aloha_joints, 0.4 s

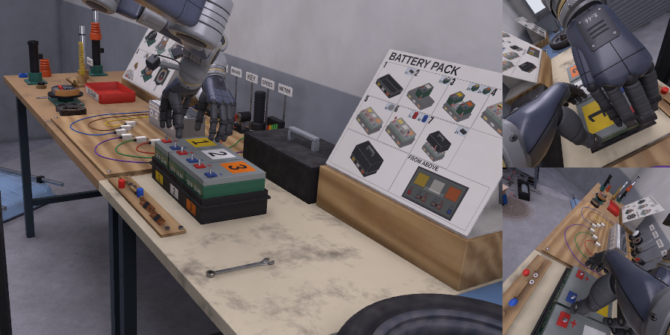R joints -42 65 -86 33 100 -42 -42, 288 343 145, -5 -3 -100, -25 97 -1, 85, tips 15 -3 125, 21 97 126, 4 97 125, -12 98 121, -27 97 106. L joints 75 65 -107 61 115 -76 -93, 377 371 128, -21 -7 -97, -26 96 -1, 85, tips 15 3 124, 21 -96 125, 4 -97 125, -12 -98 122, -27 -94 107. Torso joints 735. Base. Camera 150 -1063 534, 22 92 -32, 97 -22 6
[1.317, 1.132, -1.863, 1.056, 2.008, -1.318, -1.620, 0.88, 0.015, 0.003, 0.124, 0.021, -0.096, 0.125, 0.004, -0.097, 0.125, -0.012, -0.098, 0.122, -0.027, -0.094, 0.107, -0.736, 1.128, -1.503, 0.572, 1.752, -0.735, -0.737, 0.88, 0.015, -0.003, 0.125, 0.021, 0.097, 0.126, 0.004, 0.097, 0.125, -0.012, 0.098, 0.121, -0.027, 0.097, 0.106, 0.735, 0.000, 0.000, 0.000]

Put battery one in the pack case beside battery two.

[1.302, 1.139, -1.816, 1.130, 1.950, -1.338, -1.531, 0.89, 0.015, 0.003, 0.124, 0.021, -0.097, 0.125, 0.004, -0.097, 0.125, -0.012, -0.098, 0.122, -0.028, -0.097, 0.106, -0.736, 1.127, -1.502, 0.571, 1.752, -0.734, -0.739, 0.89, 0.015, -0.003, 0.125, 0.021, 0.096, 0.126, 0.004, 0.097, 0.125, -0.012, 0.098, 0.121, -0.028, 0.098, 0.106, 0.736, 0.000, 0.000, 0.000]
